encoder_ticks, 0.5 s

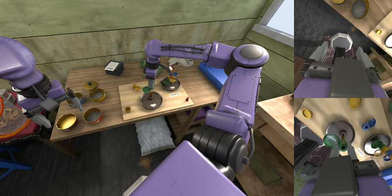R joints 146 66 33 103 -42 -98 19, 493 -385 151, 0 1 -100, 58 -81 -1, 28. L joints 151 10 46 94 -3 -87 74, 472 38 267, 0 0 -100, 0 -100 0, 94. Torso joints 709. Camera 130 -50 603, 50 -42 -76, -63 -77 1
3710,2803,2421,3225,1575,936,2268,28,3770,2161,2572,3116,2011,1058,2891,94,709

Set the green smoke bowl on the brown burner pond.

3605,2813,2414,3236,1464,1068,2226,18,3770,2161,2572,3118,2010,1059,2891,94,710
